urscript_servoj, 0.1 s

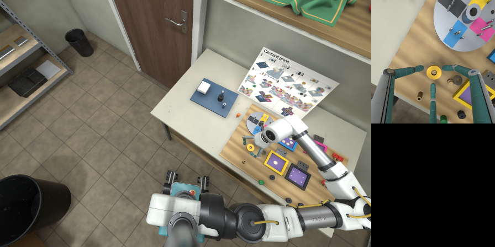R joints 93 82 -88 121 -92 88 -29, 399 -335 36, 0 0 -100, -37 -93 0, 57, tips 0 -35 199, 30 18 199, -30 17 199. Torso joints 261. Base. Camera 133 -1 959, 36 6 -93, 16 -99 -1
servoj([1.6150, 1.4303, -1.5419, 2.1078, -1.6097, 1.5395, -0.5119])
rq_move(171)
set_thumb([0.000, -0.035, 0.199])
set_index([0.030, 0.018, 0.199])
set_middle([-0.030, 0.017, 0.199])
set_torso([0.261])
set_base([0.000, 0.000, 0.0000])

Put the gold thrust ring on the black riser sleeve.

servoj([1.6112, 1.4304, -1.5444, 2.1031, -1.6129, 1.5345, -0.5161])
set_middle([-0.030, 0.018, 0.199])
set_base([0.000, 0.000, 0.0001])
